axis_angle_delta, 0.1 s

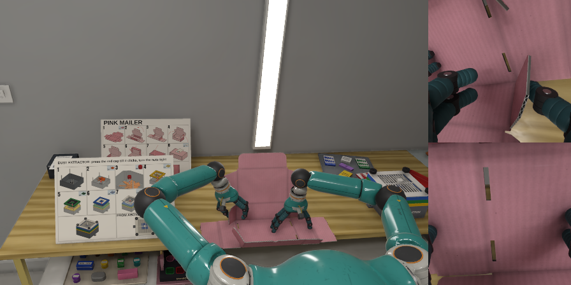R 537 -102 16, 1 0 -100, 1 100 0, 126, tips 0 -75 145, 12 74 147, -12 74 146. L 574 119 64, 6 -39 -92, 40 85 -33, 47, tips 0 33 145, 12 -30 146, -12 -31 146. Base. Camera -447 344 944, 87 -11 -48, -11 -99 3

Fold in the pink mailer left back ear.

right position: -0.4 0.0 -1.0; rotation: -0.37 0.91 0.17 0.8; gripper: 11.8; thumb: 0.0 0.6 0.2; index: 0.0 -0.1 0.1; middle: 0.0 -0.3 0.2
left position: -0.2 -3.2 0.1; rotation: 0.27 0.34 0.90 14.1; gripper: 4.5; thumb: 0.0 -0.2 0.0; index: 0.0 -0.1 -0.1; middle: 0.0 0.0 0.0
